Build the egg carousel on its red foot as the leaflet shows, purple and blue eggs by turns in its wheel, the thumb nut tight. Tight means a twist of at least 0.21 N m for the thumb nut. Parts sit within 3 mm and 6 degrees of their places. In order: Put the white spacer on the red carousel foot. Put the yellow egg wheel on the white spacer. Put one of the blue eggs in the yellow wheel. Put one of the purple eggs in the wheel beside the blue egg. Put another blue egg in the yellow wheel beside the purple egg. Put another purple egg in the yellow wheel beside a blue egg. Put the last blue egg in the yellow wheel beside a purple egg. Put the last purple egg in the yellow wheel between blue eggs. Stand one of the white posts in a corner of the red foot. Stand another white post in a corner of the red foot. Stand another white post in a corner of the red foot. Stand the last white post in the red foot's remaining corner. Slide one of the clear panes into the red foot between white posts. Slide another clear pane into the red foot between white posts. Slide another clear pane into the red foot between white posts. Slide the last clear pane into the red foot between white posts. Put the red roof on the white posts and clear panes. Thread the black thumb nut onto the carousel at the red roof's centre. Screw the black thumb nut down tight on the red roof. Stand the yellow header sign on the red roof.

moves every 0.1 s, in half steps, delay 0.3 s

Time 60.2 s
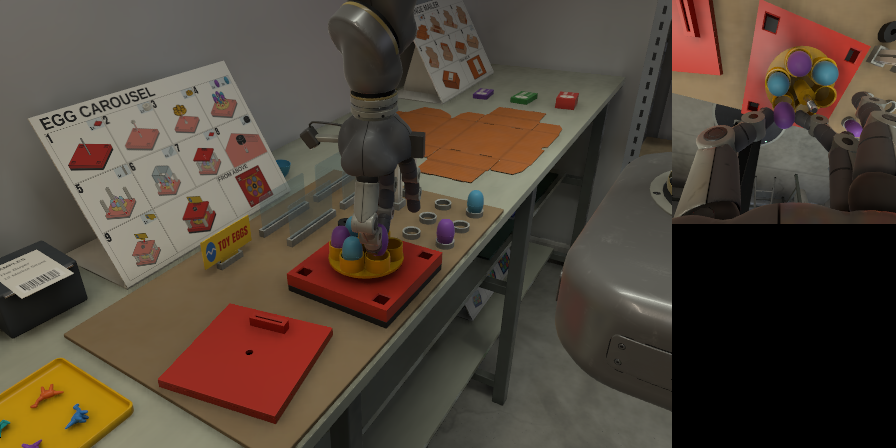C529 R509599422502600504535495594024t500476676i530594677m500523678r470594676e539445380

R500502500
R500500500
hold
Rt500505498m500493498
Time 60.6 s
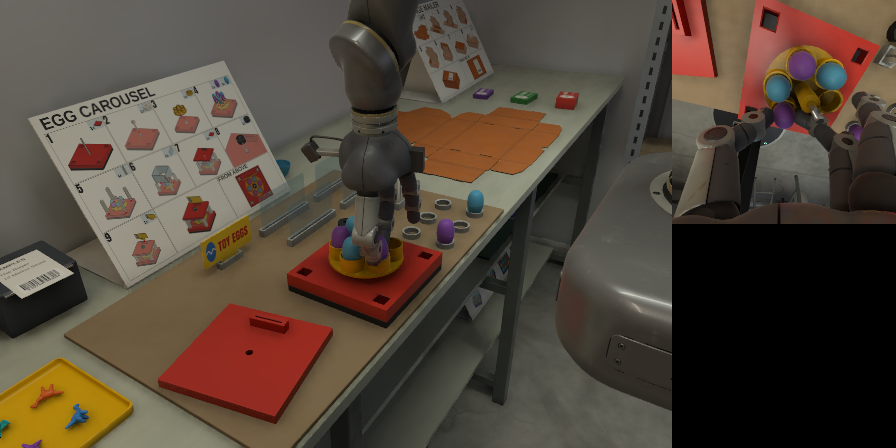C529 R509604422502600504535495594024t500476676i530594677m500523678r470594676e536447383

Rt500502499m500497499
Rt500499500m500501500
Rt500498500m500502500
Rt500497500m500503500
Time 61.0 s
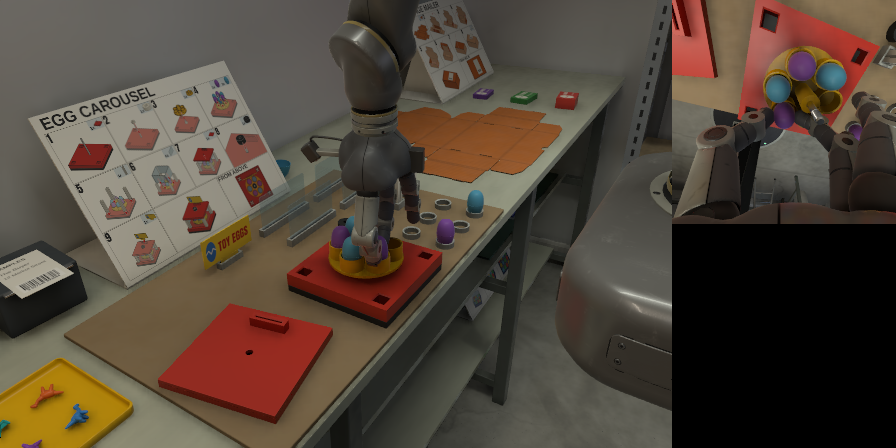C529 R509604422502600504535495594024t500476676i530594677m500523678r470594676e536447383

Rt500495500m500504500
Rt500495500i500515492m500504500r500513493
Ri500517491r500522488
Ri500517490
Ri500516489r500513492
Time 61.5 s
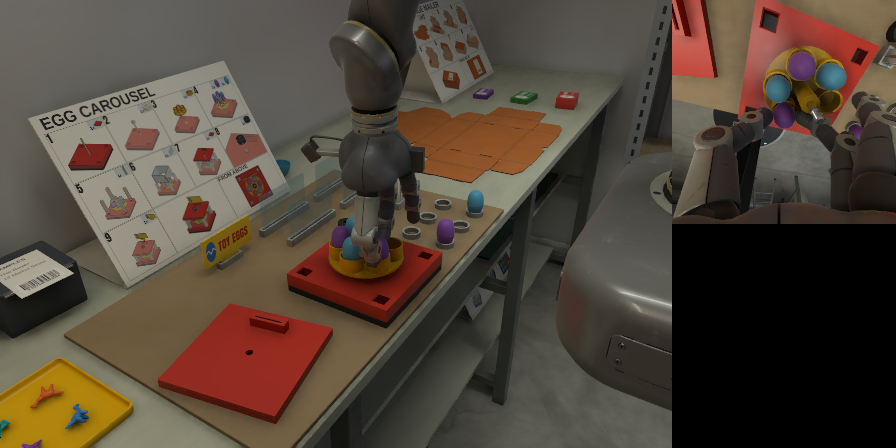C529 R509604422502600505535495594031t500472676i530594677m500527678r470594676e536447383

R500496500i500513490r500511492
R502472502500496500500i500509492r500508493
R509446509500492500500i500505496r500505495
R528438532500486500500r500502498
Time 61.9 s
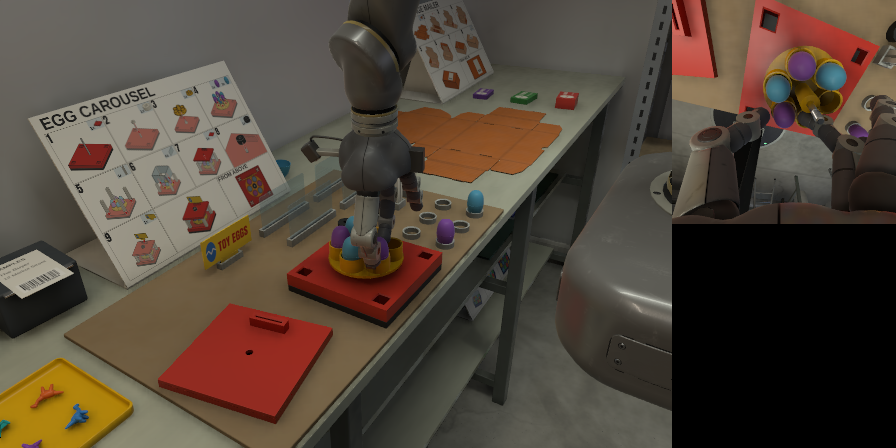C529 R509604422502600505535495594037t500469676i530615665m500529678r470616664e536447383

R550448557498478498500i500501499r500505496
R563474576498474498500
R567496582498472500500i500501499r500503497
R569510582498472500500i500505496
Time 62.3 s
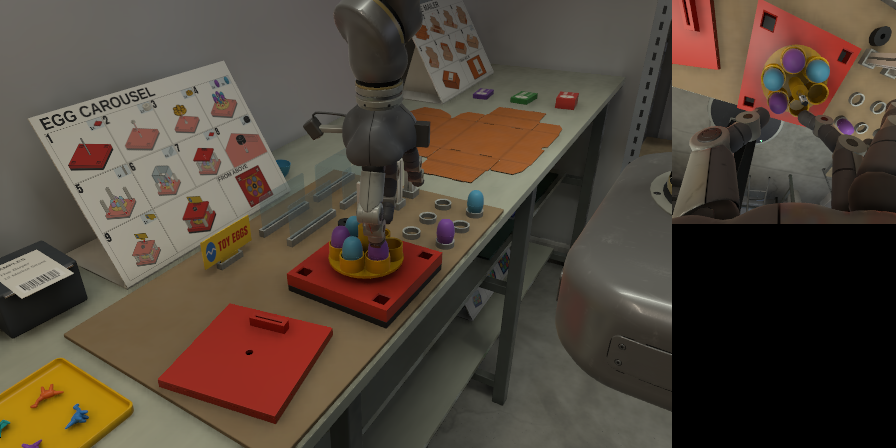C529 R512594425502600505529495596037t500469676i530625657m500529678r470620661e544442379

R569512582500470500500i500505496e540518558
R569514582500470500500i500502498
R569514582500470500500
R569514582500470500500
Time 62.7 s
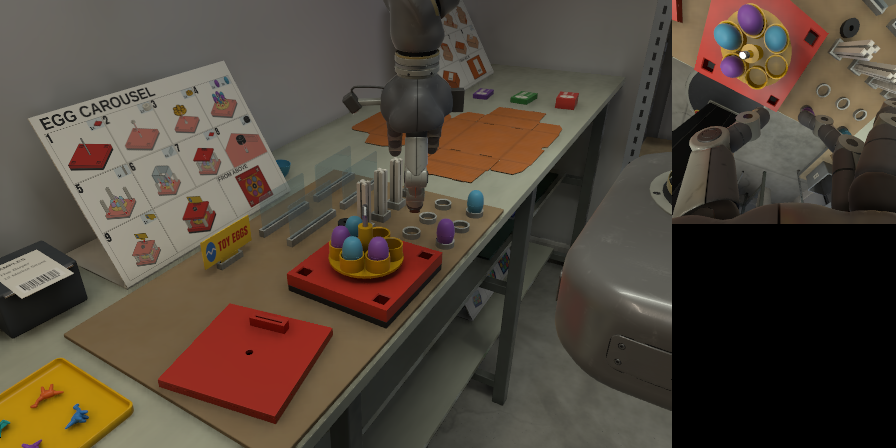C529 R526592442501600504508496600037t500469676i530623659m500529678r470624657e553443388

R569514582500470500500
R569516582500472500500
R567520578502474500500
R554530565502478502500
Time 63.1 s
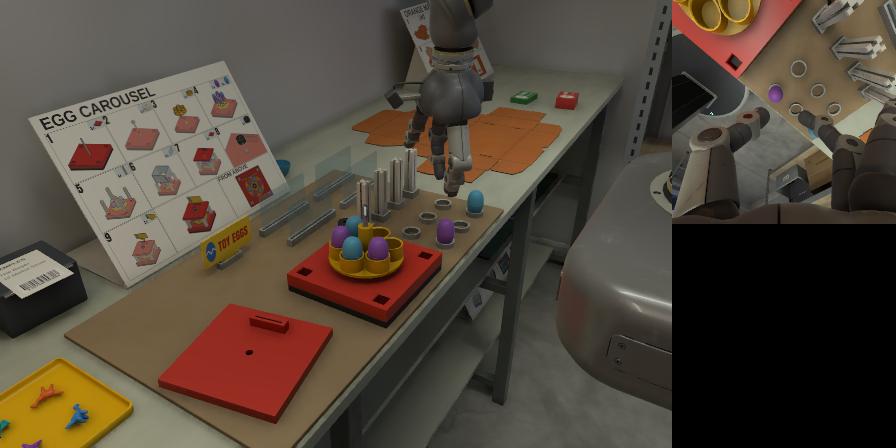C529 R541595461500600503484497599037t500469676i530623659m500529678r470625657e562448400

R541538548502482502500
R526540528502488500500
R511536513502492500500
R502522504
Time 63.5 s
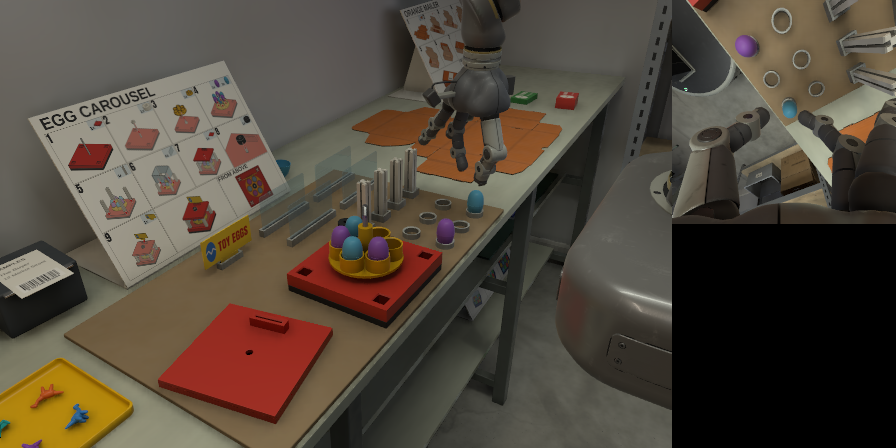C529 R555600477499600503465497594037t500469676i530623659m500529678r470625657e571456412

hold
hold
hold
hold
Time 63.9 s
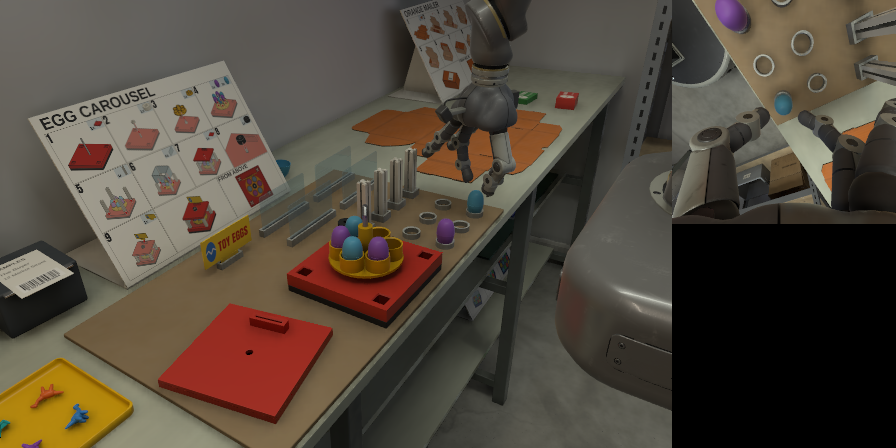C529 R559607482498600503458497591037t500469676i530623659m500529678r470625657e574462418

hold
R500516498
R500530498
R500532500
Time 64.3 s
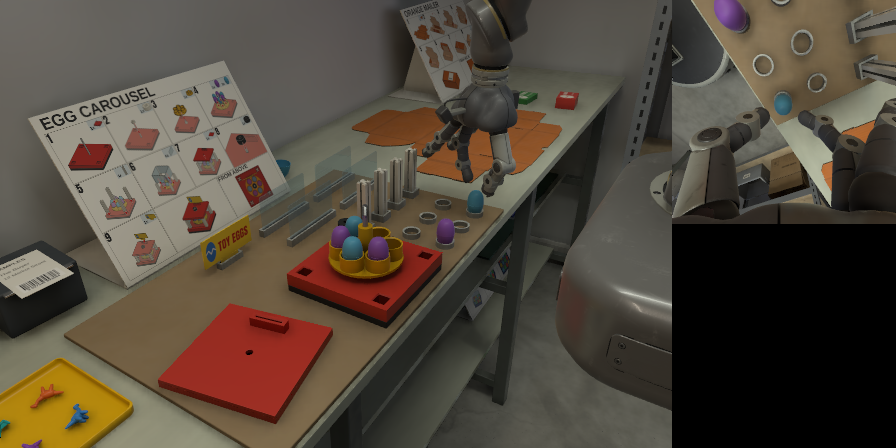C529 R559607481498600503458496591037t500469676i530623659m500529678r470625657e574462418

R498524502
R500520500
R500518500
hold
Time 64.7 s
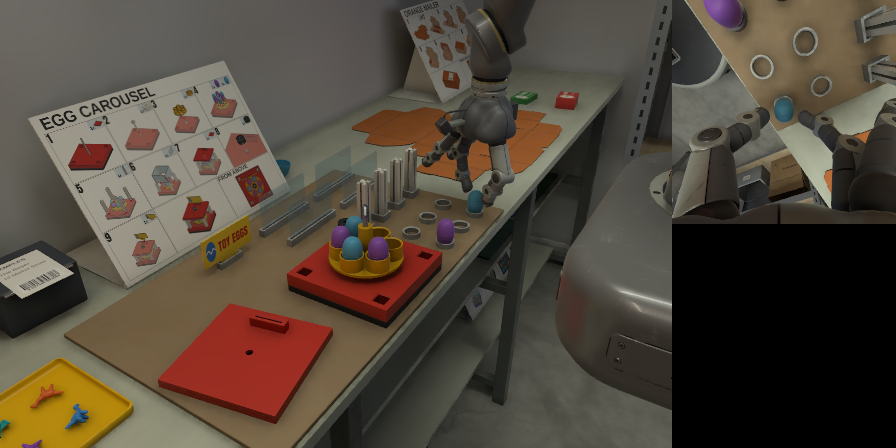C529 R559613481498600503458496591037t500469676i530623659m500529678r470625657e573465420

hold
hold
R500500500
Rt500505500i500502498m500495500
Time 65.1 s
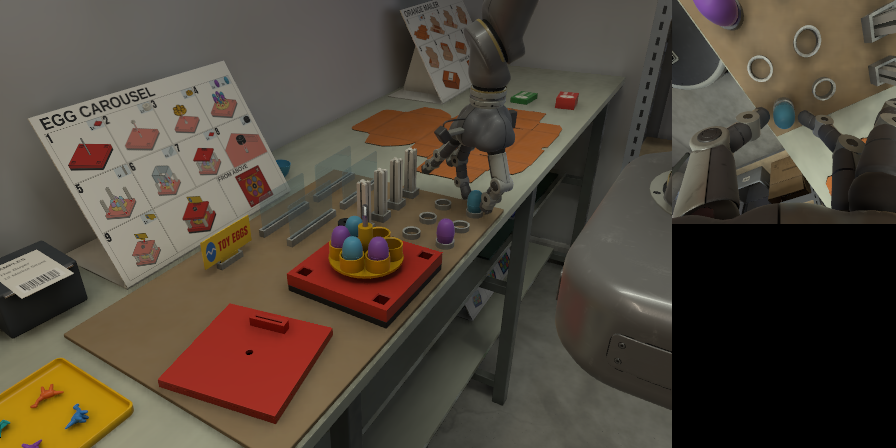C529 R559616481498600503459496591037t500469676i530623659m500529678r470625657e573467422

Rt500506500m500494500
Rt500506500m500494500
Rt500506500m500494500
Rt500501499m500498499
Rt500503499i500501499m500494498r500498502
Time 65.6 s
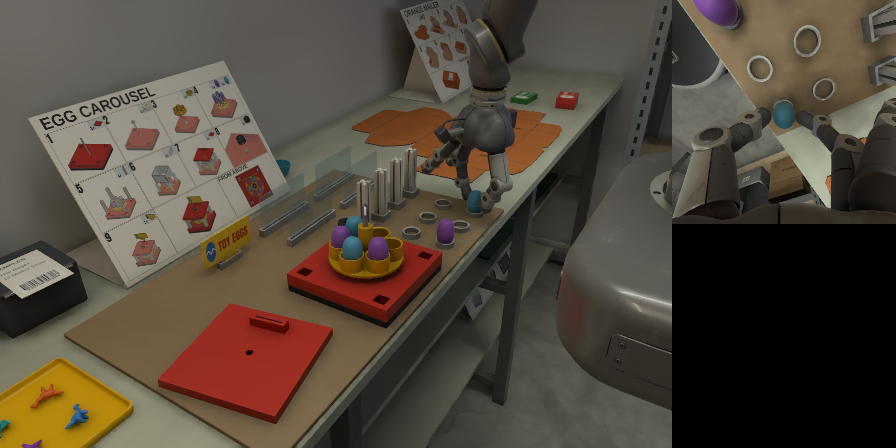C529 R559616481498600503458496591031t500472676i530622659m500526678r470625657e573467422

Rt500506498i500497502m500490496r500493506
Ri500493506r500493506
Ri500492506r500492506
R500492500i500494504r500492506
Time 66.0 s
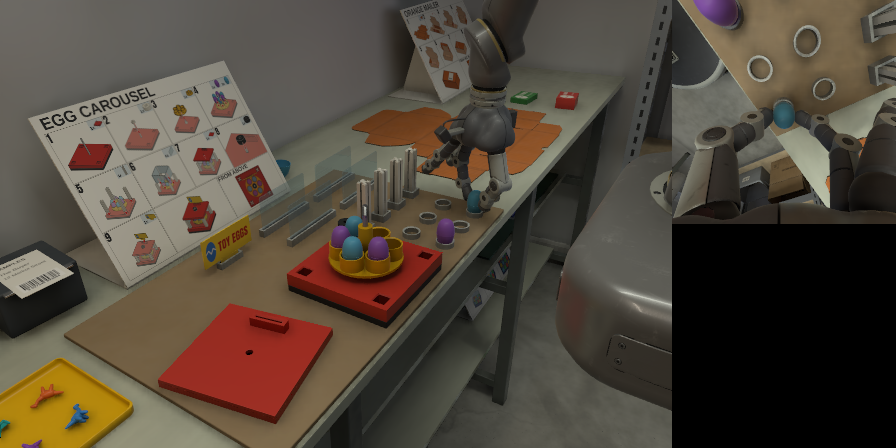C529 R559616481498600503458496591027t500474676i530622660m500524678r470624657e573467422

R500482500i500495503r500492506
R500462498500498500500i500494504r500492505
R498440496500496500500i500493504r500492505
R491418491500494500500i500493504r500492505
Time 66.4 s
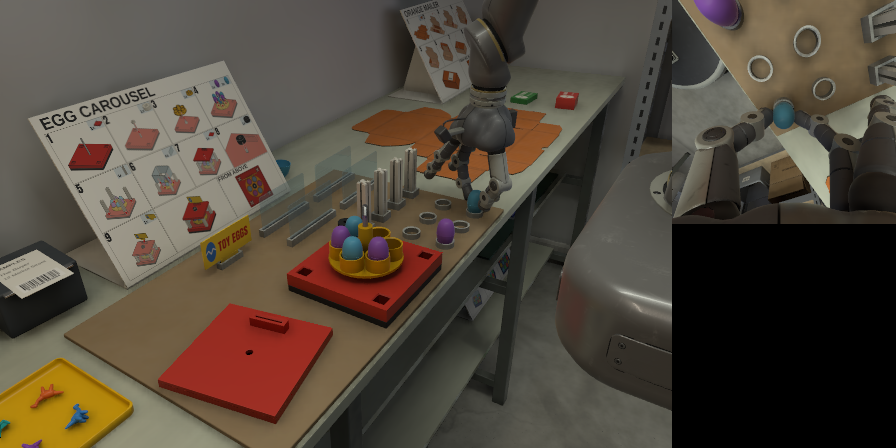C529 R559615481498600503458496591025t500474676i530611668m500523678r470615665e573467422

R485406481498494500500r500492505
R472408470498492498500i500495502r500493504
R461420454498490498500
R446444439498490500500i500496502e492456440
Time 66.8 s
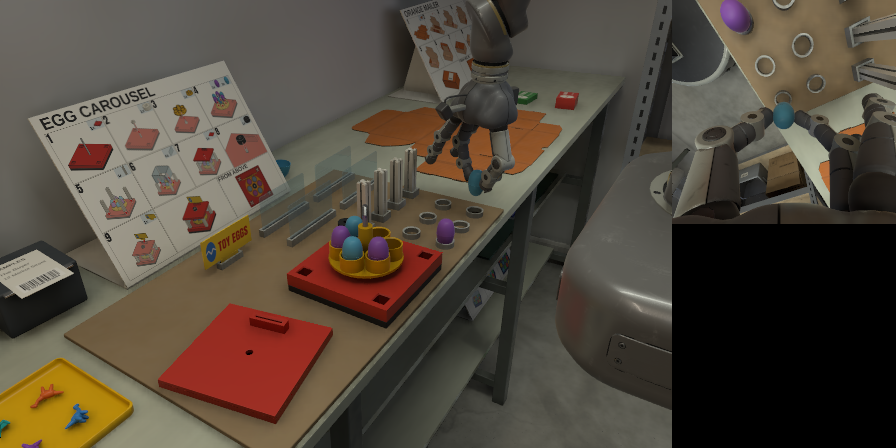C529 R558603480498600504456496590025t500474676i530604672m500523678r470605671e574459415

R437468428498490500500i500495502r500498501
R435494424500490500500
R431510422500490500500
R431522422498492500500
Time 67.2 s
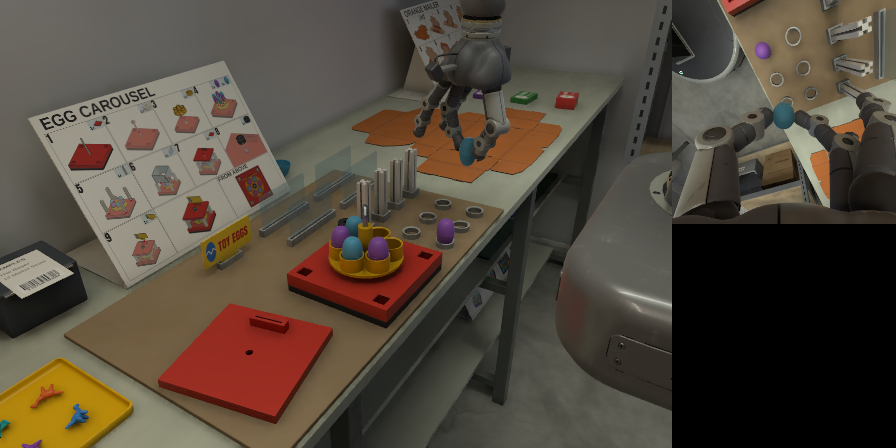C529 R550585471498600504450496586025t500474676i530599675m500523678r470599675e572447401

R433528424498492500500
R435530424498490500500
R435530424498490500500
R439528428500492500500
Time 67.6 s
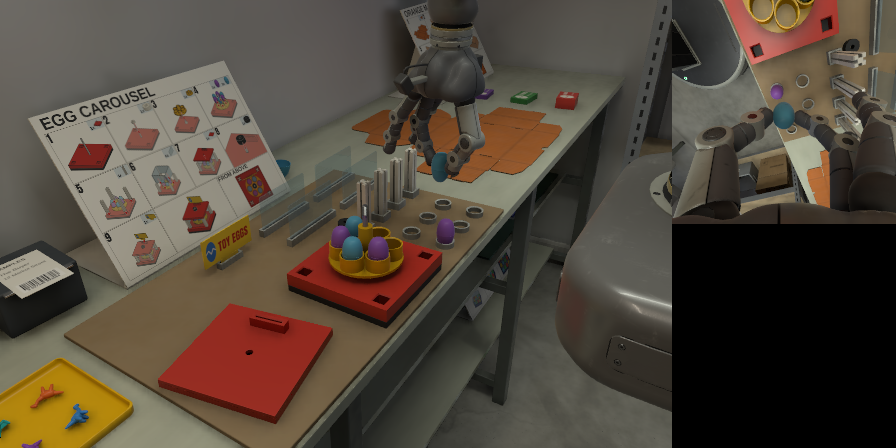C529 R535587454498600504444496583025t500474676i530594676m500523678r470598676e566443393

R446524437500494500500
R459518452500496502500
R474512470500496502500
R489506485
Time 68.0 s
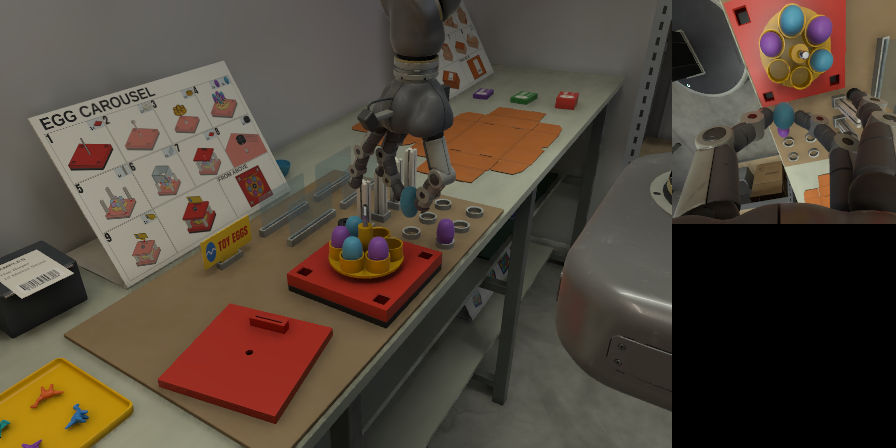C529 R521593437498600503438497579025t500474676i530594676m500523678r470598676e558443391

hold
R500500500
hold
hold
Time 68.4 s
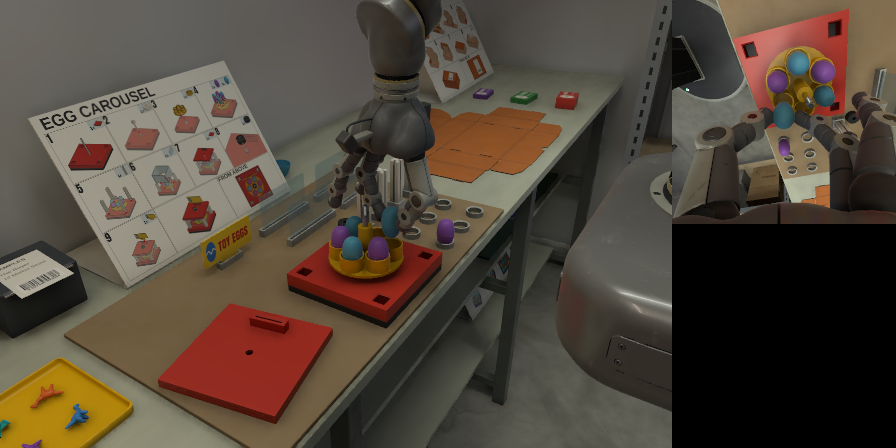C529 R514596430498600503436496577025t500474676i530594676m500523678r470598676e553444389

R500508500498500498500
R500516500498500496500
R500522502
R500524502
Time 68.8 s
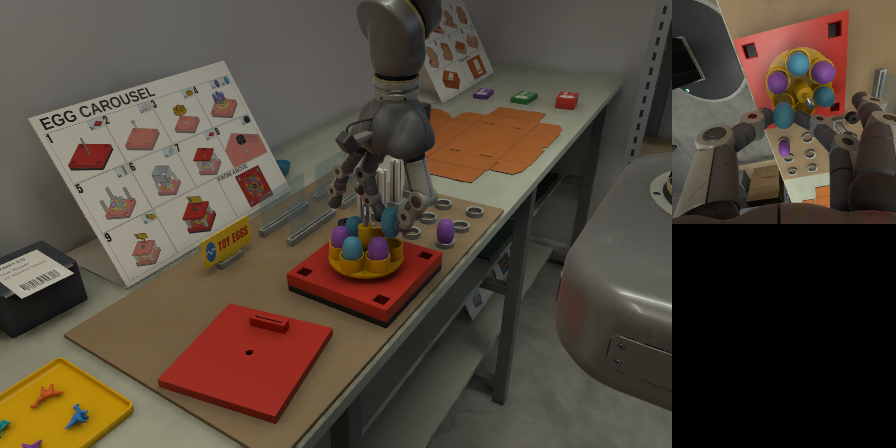C529 R514596430498600503436496577025t500474676i530594676m500523678r470598676e553444390

R500524500
R500522500
R498512500500500500500
hold
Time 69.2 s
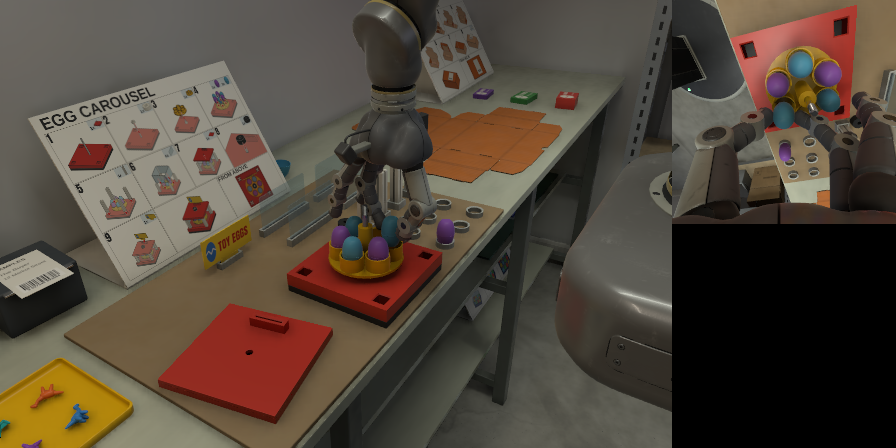C529 R514601430499600502436498577025t500474676i530594676m500523678r470598676e551447393

hold
hold
Rt500505498m500494498
Rt500502500m500498500
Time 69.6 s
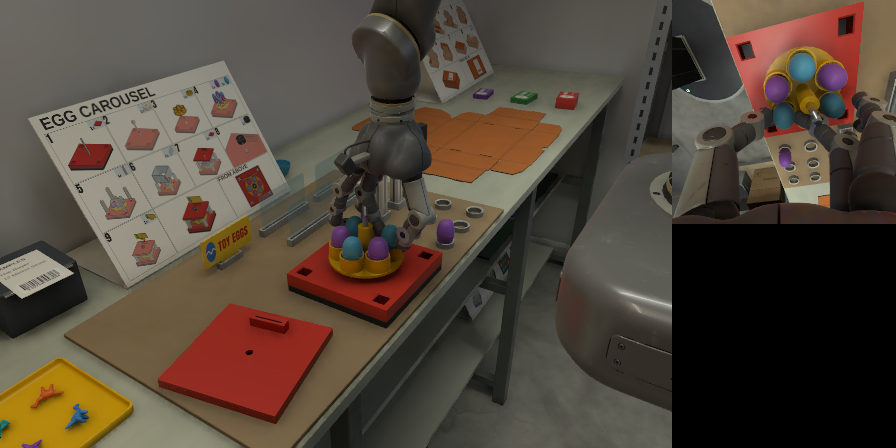C529 R514604430500600502436498577025t500474676i530594676m500523678r470598676e549448395

Rt500499500m500501500
Rt500497500m500502500
Rt500496500m500503500
Rt500495500m500504500
Ri500509496r500508496
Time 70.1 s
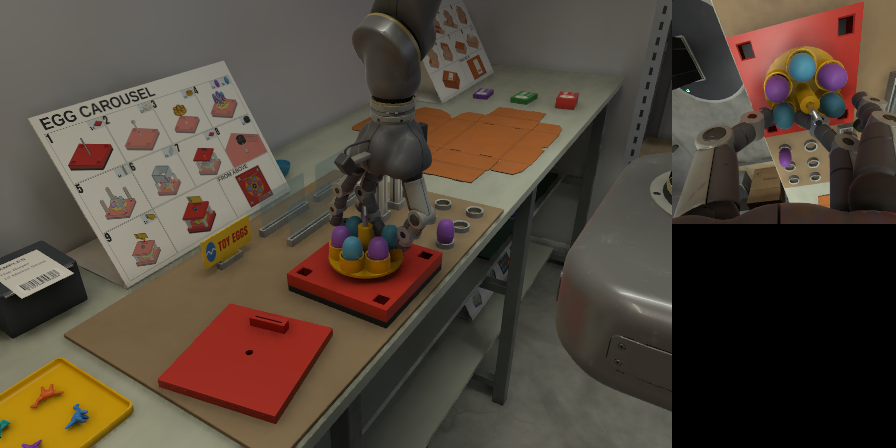C529 R514604430499600502436498577027t500474676i530594676m500524678r470598676e549448395

Rt500498500i500519489r500516491
R502496500i500520488r500516490
R504476504500498500500i500518488r500511492
R511458511500492500500i500513491r500505496
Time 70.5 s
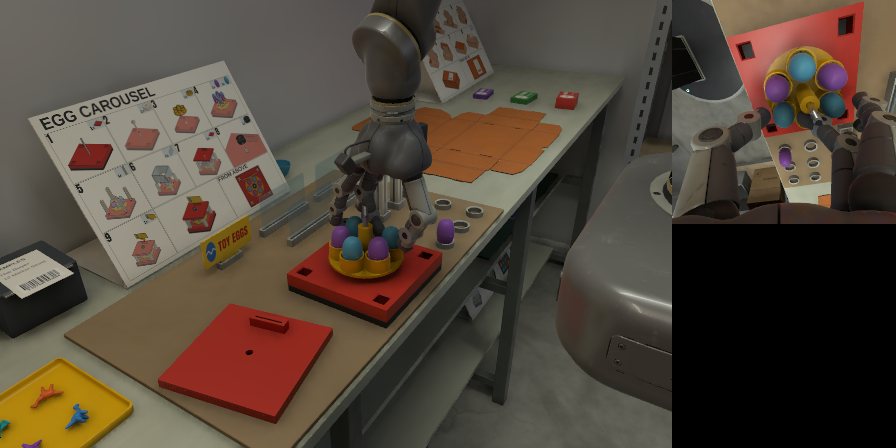C529 R514604430499600502436498577035t500469676i530596676m500528678r470599675e549448394

R532460532500482500500i500508493r500507495
R555474555498474500500i500504496
R566488566498468502500
R568498564500466502500i500505496r500507494e558510534
